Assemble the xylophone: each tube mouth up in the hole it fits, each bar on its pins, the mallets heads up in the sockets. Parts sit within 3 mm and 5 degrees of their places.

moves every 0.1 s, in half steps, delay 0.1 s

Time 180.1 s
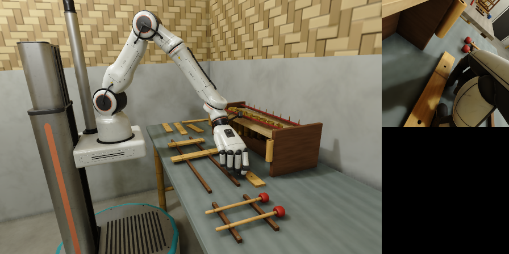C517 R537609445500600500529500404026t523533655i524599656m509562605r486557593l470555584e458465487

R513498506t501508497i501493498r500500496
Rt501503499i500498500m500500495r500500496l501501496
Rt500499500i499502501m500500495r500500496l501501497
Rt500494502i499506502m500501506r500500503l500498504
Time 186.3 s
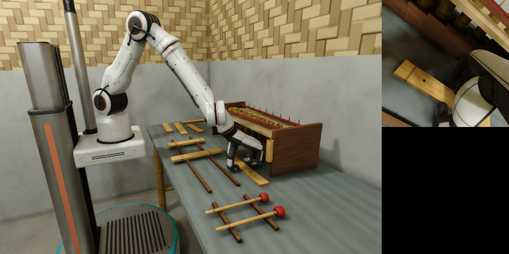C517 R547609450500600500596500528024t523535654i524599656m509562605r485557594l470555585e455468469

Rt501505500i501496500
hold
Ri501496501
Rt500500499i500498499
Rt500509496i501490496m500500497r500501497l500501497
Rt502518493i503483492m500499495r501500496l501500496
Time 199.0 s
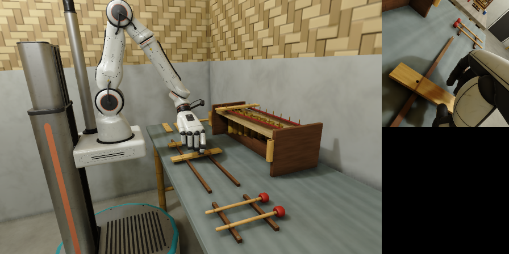C517 R500601483500600500534500406029t523532655i523602657m509562605r486557594l470555584e428451499

R500508500
R500508500
R500508500
R500508500
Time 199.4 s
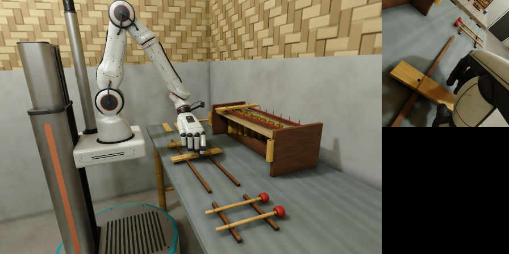C517 R500603483500600500534500406029t523532655i523602657m509562605r486557594l470555584e430452500

R498510499
R498510499
R499508497
R501504498
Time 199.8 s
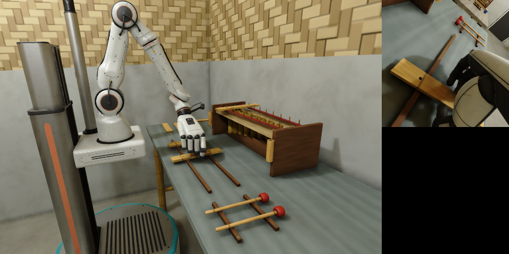C517 R500606483500600500534500406029t523532655i523602657m509562605r486557594l470555584e433453501

R500502500
hold
hold
Rt501508500i501494500
Ri501489500
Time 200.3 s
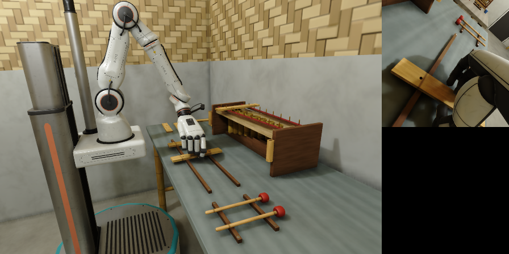C517 R500606483500600500534500406028t523532655i523601657m509562605r486557594l470555584e433453501

Ri501495500
Rt500498500
Rt500506497i501493496m500500498r500500498l500500499
Rt501515494i502484493m500499495r500500496l500500496
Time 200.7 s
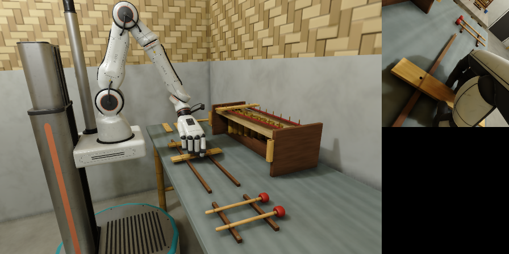C517 R500606483500600500534500406021t524537655i524596657m509562605r486557594l470555584e433453501

Rt502522492i504480491r500500496l501500496
Rm500500495r500500496l501501496
Rt502522492i504480491m500500495r500500496l501501496
Rm500500496r500500496
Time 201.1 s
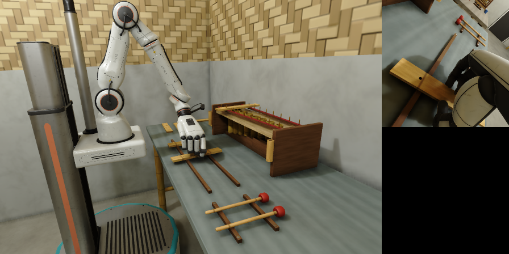C517 R500606483500600500534500406017t524539654i526594656m509561599r486557589l470556579e433453501

Ri502479491m500500496r500501496l500501497
Rm500500496r500501496l500501497
Rm500500496r500501496l500501497
R498492499m500501496r499501496l500501497
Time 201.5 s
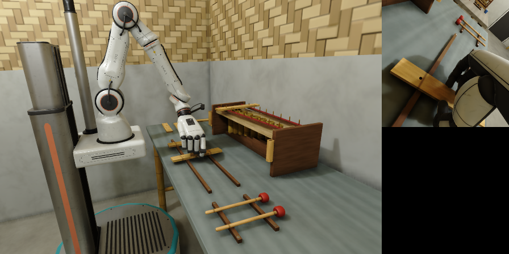C517 R500606483500600500534500406017t524539654i524594656m509561593r486558583l470558575e433453501

R498478499
R500454500m500502498r499502498l500501499
R502434501
R505412502
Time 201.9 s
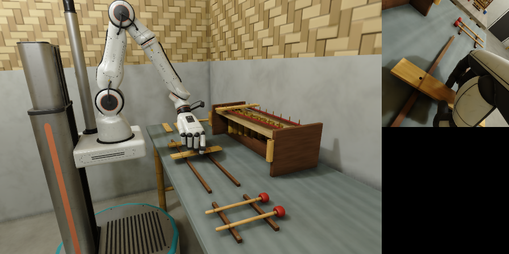C517 R500599483500600500534500406018t524539655i524594656m509563589r486559580l469559573e424450498

R510400507r500502499
R518394514
R526394520
R538398528
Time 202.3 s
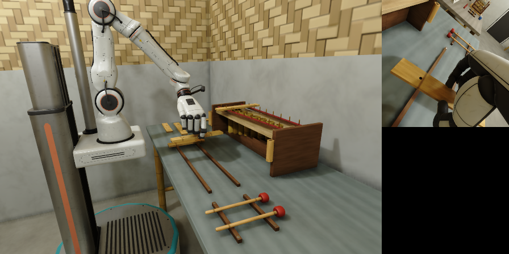C517 R503578485500600500533500406018t524539655i524594656m509564589r486561579l469559572e408449495

R549406537
R561420545
R571434551499502502500
R581448560
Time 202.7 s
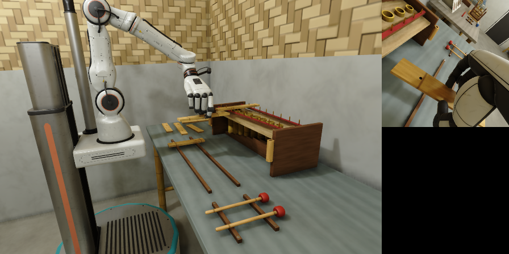C517 R514559493500600500533500406018t524539655i524594656m509564589r486561579l469559572e412449496

R585462564500502500500
R589474566
R591484566503502499500
R591490566
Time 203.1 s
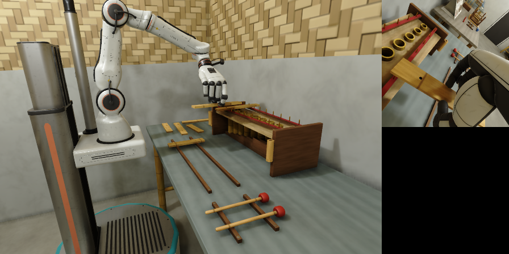C517 R532551506499600499531499405018t524539655i524594656m509564589r486561579l469559572e430452503

R591494566501502498500
R589498566501502498500
R591502566
R581508560502500496500
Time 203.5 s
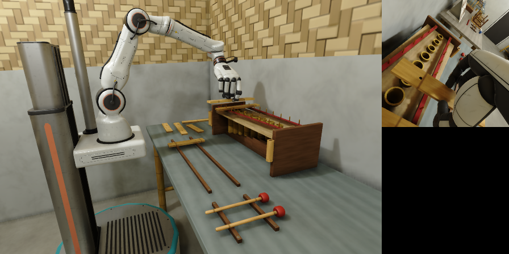C517 R552550521498600499529499404018t524539655i524594656m509564589r486561579l469559572e449462513

R570518550
R548524534
R529524519
R512518507
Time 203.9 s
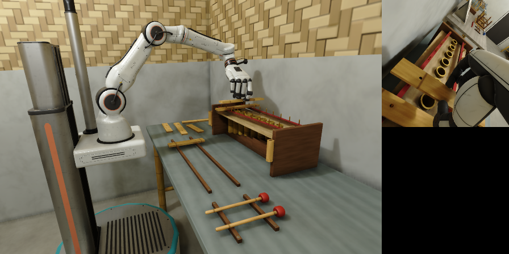C517 R565555531499600499529499404018t524539655i524594656m509564589r486561579l469559572e460471520

hold
hold
hold
hold
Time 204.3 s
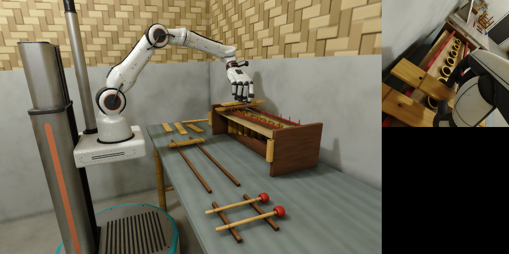C517 R566556531500600499529499404018t524539655i524594656m509564589r486561579l469559572e460471520

hold
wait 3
R497504497504502500500
R496512494506502501500
R498514495504500500500
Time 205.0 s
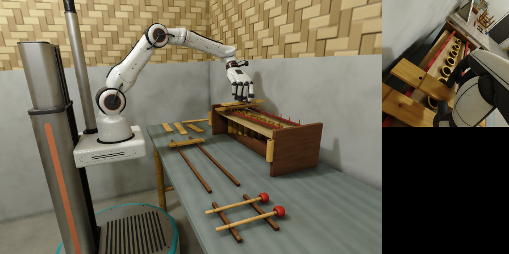C517 R566557531500600501528501404018t524539655i524594656m509564589r486561579l469559572e460471519

R499512497503500499500
R498514499
R498516499
R498516499
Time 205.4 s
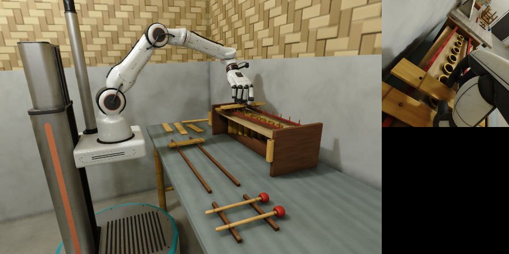C517 R566561531500600503528503404018t524539655i524594656m509564589r486561579l469559572e460471519

R498516499
R499510497
hold
hold
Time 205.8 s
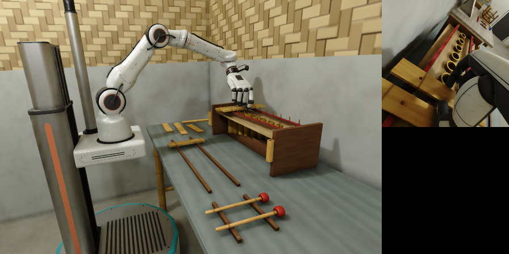C517 R566564531500600503528503404018t524539655i524594656m509564589r486561579l469559572e460471519

hold
Rt501511496i502489496
Rt501500500i500499500
Rt500499500i500501500
Rt500498500i500502500
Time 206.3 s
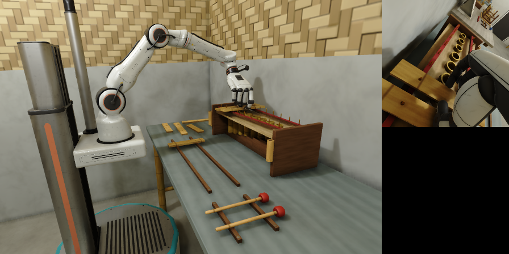C517 R566564531500600503528503404019t524539655i524595657m509564589r486561579l469559572e460471519

Rt500497500i500502500
Rt500496501i500503500
Rt499493502i499504500m500499506r500498505l501498503
Rt499493502m500498510l501496505
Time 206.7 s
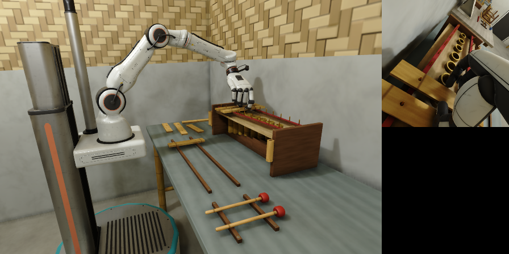C517 R566564531500600503528503404023t524536654i524598657m509563591r486560581l469558573e460471519

Rt499493501m500498511r500496506l501498507
Rt499494500m500500508r500498507l500499504
Rt499494500m499500506r500499506l500500503
Rr500501505l500500502
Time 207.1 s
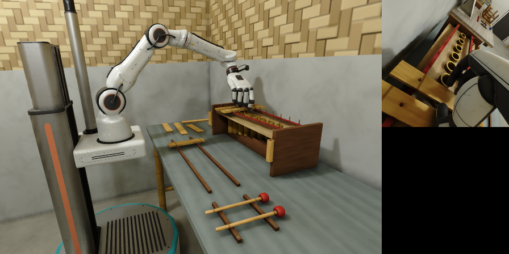C517 R566564531500600503528503404027t523532654i523600657m509562603r486557590l469556580e460471519

Rm500500502r500500503l501500502
Rt500496502r500500503l501500502
Rt500497502l501500503
hold
Rt500497502
R497494501t500497502
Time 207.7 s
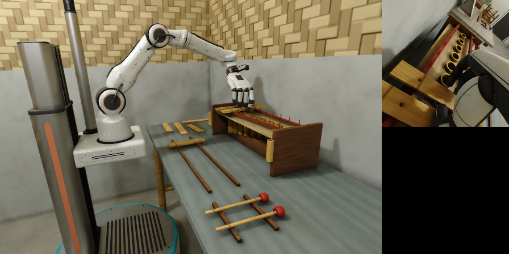C517 R566564531500600503528503404028t523532654i523600657m509562605r486557594l470556584e460471519

R497480501
R498458504t500498501
R499434508t500503499
R496432518t500502499i500502500
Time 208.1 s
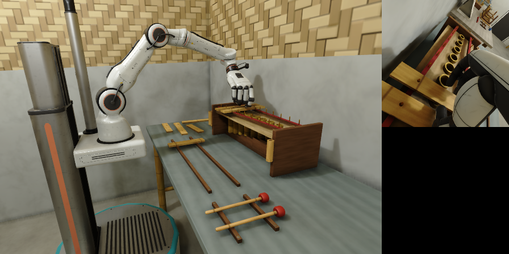C517 R566558532500600503528503404030t523529656i523600657m509562605r486557594l470556584e459470519

R495450531t500502499
R496470533500494500500
R497486527500486500500
R495492526500474500500
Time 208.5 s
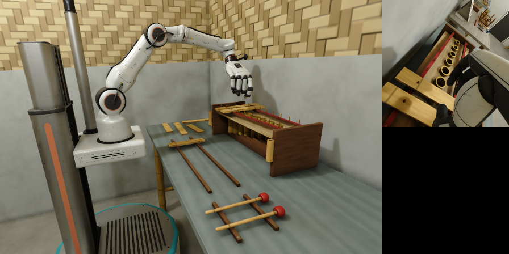C517 R566548538500600503531503405029t523531655i523602657m509562605r486557594l470556584e458470521

R494494534500462500500
R493498550501452498500
R493506569501446498500
R490514583501442498500
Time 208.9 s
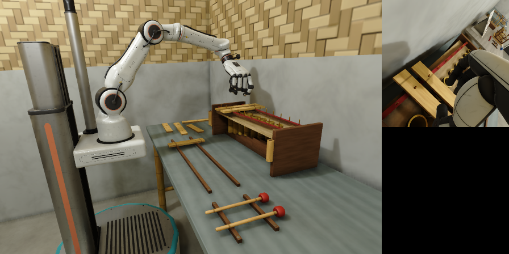C517 R565548547499600502558502419029t523531655i523602657m509562605r486557594l470556584e452466521

R487518588503442499500
R483518587503444497500
R481518588503442497500
R478520584503442497500
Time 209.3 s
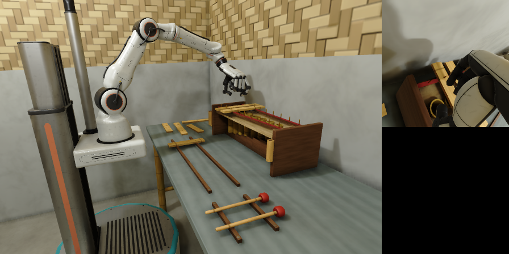C517 R562552566498600501587502451029t523531655i523602657m509562605r486557594l470556584e447463522

R476520583503442497500
R473518580503442499500
R471518579504442500500
R468520578504440500500
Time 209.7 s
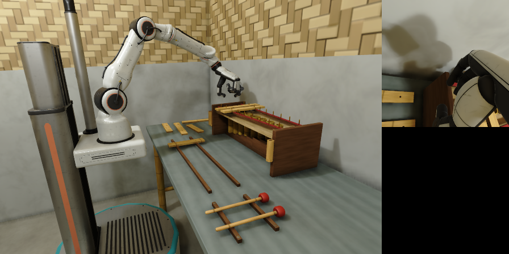C517 R557557584498600500600502492029t523531655i523602657m509562605r486557594l470556584e445463523

R466518572505442498500
R462518571505442498500
R460518570504444500500
R458520569504444500500
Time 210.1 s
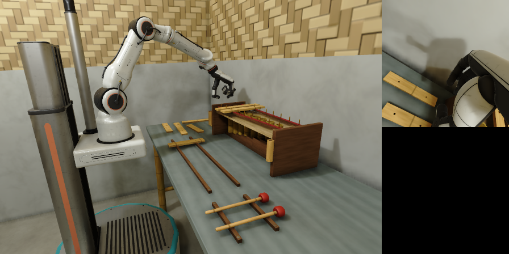C517 R550561601499600500594501535029t523531655i523602657m509562605r486557594l470556584e444463525

R457520566504442500500
R455518561504444500500
R454518560504446500500
R449518561504444502500
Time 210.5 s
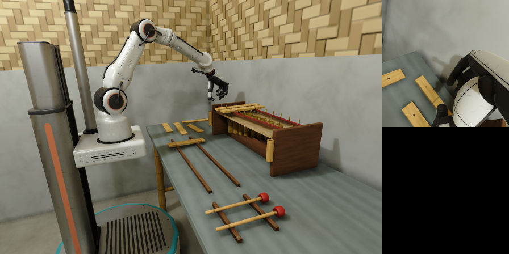C517 R541566615500600499571501570029t523531655i523602657m509562605r486557594l470556584e446465528

R445518559504444502500
R442520557504442502500
R438520556504442502500
R440520552504442502500
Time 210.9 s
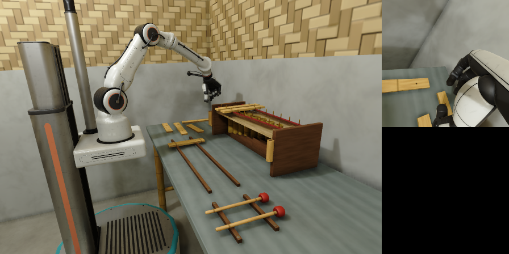C517 R529570628501600499535501594029t523531655i523602657m509562605r486557594l470556584e449470533

R446526544504444502500
R453530536503446503500
R464530528503454503500
R474530519503464503500
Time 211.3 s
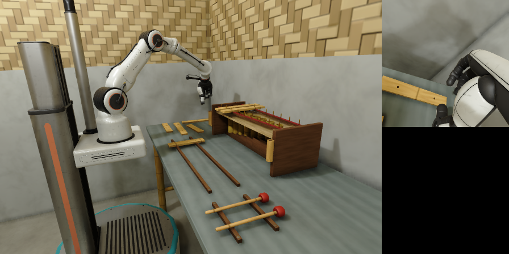C517 R519576638502600499494501600029t523531655i523602657m509562605r486557594l470556584e454478540

R479532513501480503500
R482540512501492503500
R481558513
R482576512502500501500
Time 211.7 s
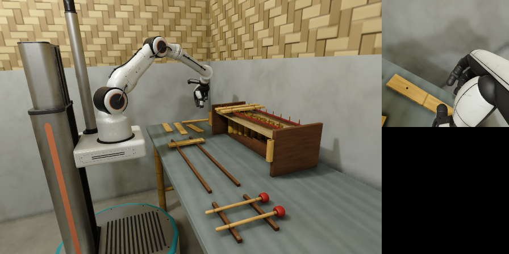C517 R514585641501600500481500598029t523531655i523602657m509562605r486557594l470556584e456483544

R485578509
R489568504
R496550500
R498530499
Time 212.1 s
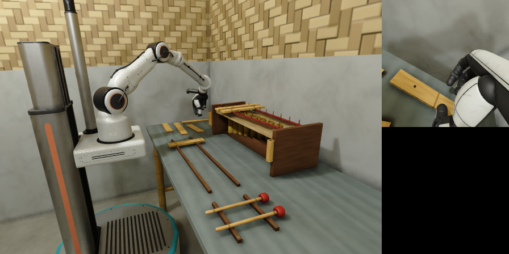C517 R512601643500600500481500598029t523531655i523602657m509562605r486557594l470556584e458489548

hold
R499500497
hold
hold
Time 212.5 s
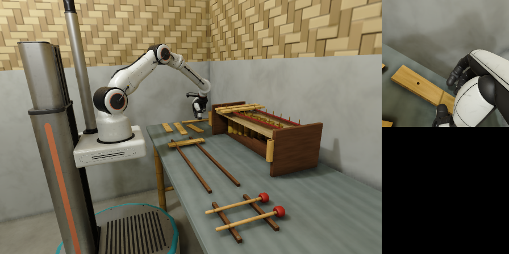C517 R512604643500600500481500598029t523531655i523602657m509562605r486557594l470556584e459489548

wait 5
R499502497
R499506497
R499508497500498500500
R499506497
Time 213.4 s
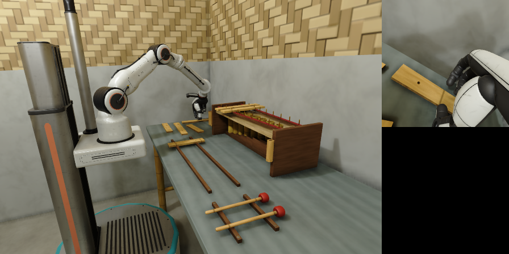C517 R512605643500600500481500598029t523531655i523602657m509562605r486557594l470556584e459490548

R499506497
R499506497
R501508498
R501508498
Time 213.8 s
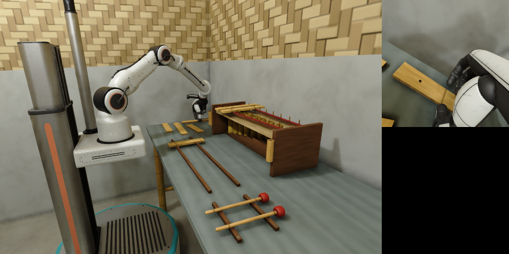C517 R512607643500600500480500598029t523531655i523602657m509562605r486557594l470556584e460491548

R498506499
R498504499
R499502497
hold
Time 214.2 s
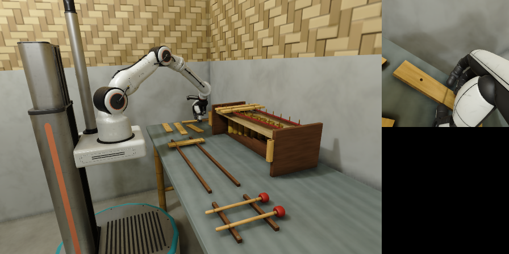C517 R512609643500600500480500598029t523531655i523602657m509562605r486557594l470556584e460492549

R499498497
Rt500504500i500495500
Rt501510500i501490500
Rt500501499i500498499
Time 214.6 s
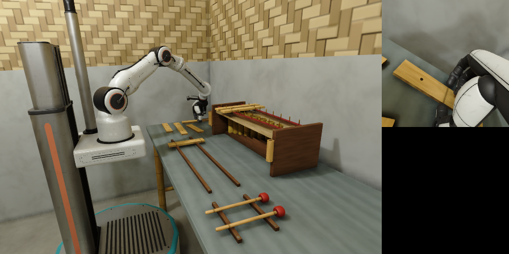C517 R512609643500600500480500598022t523536655i524597657m509562605r486557594l470556584e460492549

Rt501508497i501493497m500500497r500500497l500500498
Rt501515495i502486494m500499495r500500496l501500496
Rt503522492i504480491r500500496
Rt502520493i503481492m500500495r500500496l501501496
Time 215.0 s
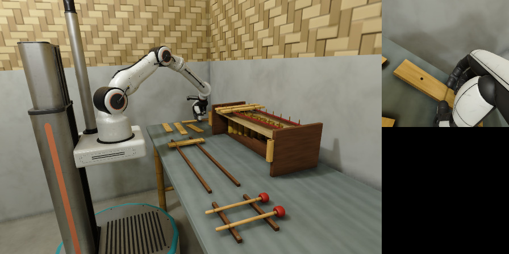C517 R512609643500600500480500598017t524539654i524594655m509561601r486557590l470556581e460492549

Rt502522492i503480492m500500495r500500496l501501496
Rm500500496r500500496
Ri504480491m500500496r500501496l500501497
Rm500500496r499501496l500501497
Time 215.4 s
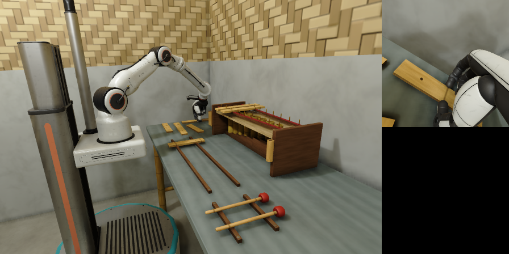C517 R512608643500600500480500598017t524539655i524594656m509561595r487557585l470557576e460492549

R499494497m500500496r499501496l500501497
R499480497m500501497l500501497
R499460497m500502498r500502498
R502434496
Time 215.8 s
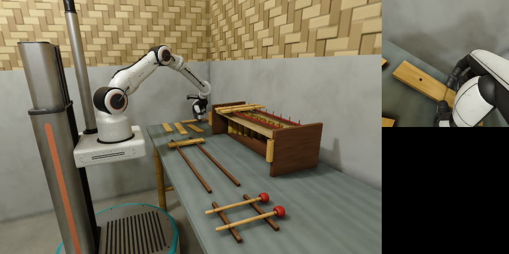C517 R512605643501600500480500598018t524539655i525594656m509562591r486558581l469559573e459490548

R503414488m500502498r500502499l500501499
R510400478
R516400463r499502499
R523402449
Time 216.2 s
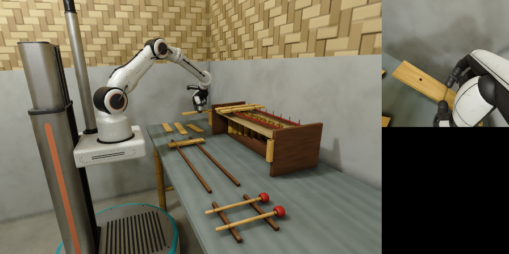C517 R514586639501600501480499598019t524539655i525594656m509564589r486560580l469560572e456481542

R529410434
R534420423
R537434416
R541444411497498501500
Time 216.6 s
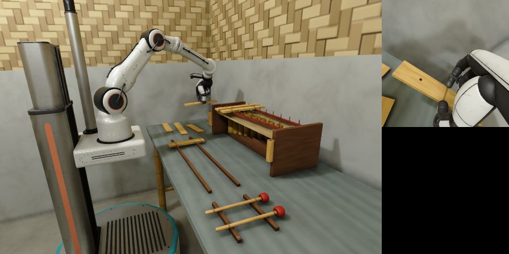C517 R521569624501600501480499598019t524539655i525594656m509564589r485561580l469560572e454472532

R546452407497496501500
R546460402
R546466400497496503500
R546470400
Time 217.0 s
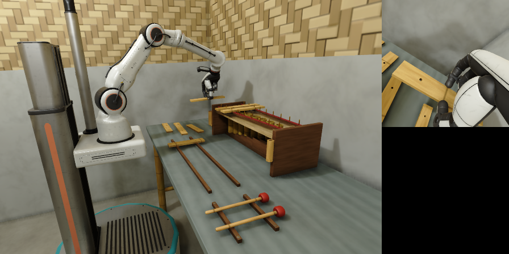C517 R531560604501600501478499598019t524539655i525594656m509564589r485561580l469560572e456469523

R547478398497496501500
R549480395
R548482397497498501500
R547486398497498501500t503522490
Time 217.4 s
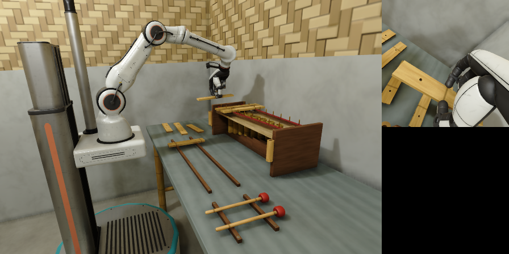C517 R541555582501600501476499597019t524539655i525594656m509564589r485561580l469560572e459469515

R548488397497496501500
R549488395
R549488395497496501500
R548490397
